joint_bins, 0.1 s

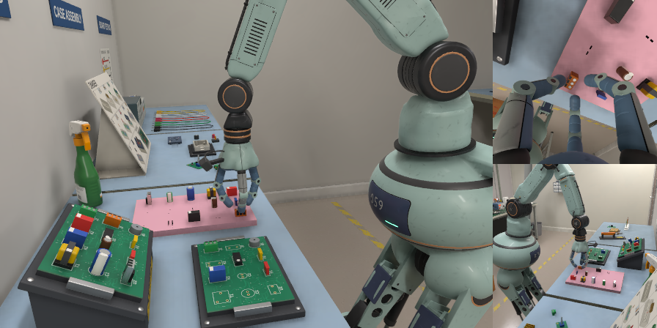R joints 14 32 120 5 21 76, 388 -105 44, 0 0 -100, -8 -100 0, 33, tips 0 -24 146, 21 12 147, -21 12 146. Torso joints 287. Base. Camera 587 687 400, -25 -92 -31, -96 27 -3

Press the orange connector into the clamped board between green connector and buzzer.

128 130 128 128 126 128 58 128 128 128 128 128 128 128 128 128 128 128 128 128
